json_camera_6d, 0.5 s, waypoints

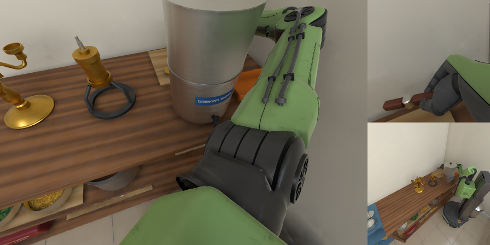R 103 -446 736, -74 16 65, 21 -86 46, 6, tips 15 30 124, 16 57 125, 6 45 63, -10 43 56. Base. Camera 445, 0 -56 -83
{"arm": {"position": [0.103, -0.446, 0.736], "rotation": [-0.633, -0.477, -0.610, 0.210, -0.864, 0.457], "gripper": 0.006, "thumb": [0.015, 0.030, 0.124], "index": [0.016, 0.057, 0.125], "middle": [0.006, 0.045, 0.063], "ring": [-0.010, 0.043, 0.056]}, "base": [0.000, 0.000, 0.000]}

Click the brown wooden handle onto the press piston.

{"arm": {"position": [0.103, -0.453, 0.726], "rotation": [-0.632, -0.477, -0.610, 0.211, -0.864, 0.457], "gripper": 0.000, "thumb": [0.019, 0.060, 0.111], "index": [0.022, 0.029, 0.111], "middle": [0.006, 0.045, 0.063], "ring": [-0.011, 0.043, 0.055]}, "base": [0.000, 0.000, 0.000]}
